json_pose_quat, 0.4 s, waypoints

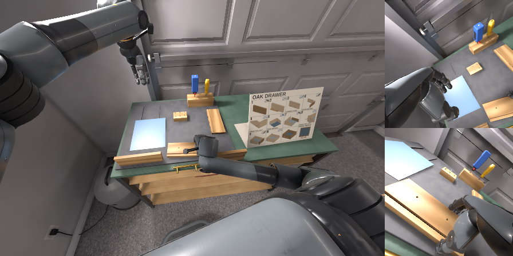R 473 -181 29, 3 4 -100, 96 -27 2, 78, tips 17 1 124, 28 96 125, 6 95 124, -17 95 121. L 677 -4 355, -45 1 -90, -89 7 44, 45, tips 17 -16 123, 26 -77 125, 6 -77 124, -15 -78 121. Base. Camera 124 -27 634, 62 -22 -75, -33 -94 0
{"right": {"position": [0.473, -0.181, 0.029], "rotation": [0.005, -0.796, -0.605, -0.025], "gripper": 0.078, "thumb": [0.017, 0.001, 0.124], "index": [0.028, 0.096, 0.125], "middle": [0.006, 0.095, 0.124], "ring": [-0.017, 0.095, 0.121]}, "left": {"position": [0.677, -0.004, 0.355], "rotation": [0.163, 0.662, -0.714, -0.160], "gripper": 0.045, "thumb": [0.017, -0.016, 0.123], "index": [0.026, -0.077, 0.125], "middle": [0.006, -0.077, 0.124], "ring": [-0.015, -0.078, 0.121]}, "base": [0.000, 0.000, 0.000]}

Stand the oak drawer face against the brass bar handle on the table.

{"right": {"position": [0.489, -0.166, 0.070], "rotation": [-0.041, -0.785, -0.614, -0.071], "gripper": 0.063, "thumb": [0.022, 0.054, 0.113], "index": [0.026, 0.067, 0.125], "middle": [0.006, 0.078, 0.123], "ring": [-0.017, 0.087, 0.121]}, "left": {"position": [0.656, -0.004, 0.315], "rotation": [0.164, 0.662, -0.714, -0.160], "gripper": 0.044, "ring": [-0.016, -0.077, 0.121]}}
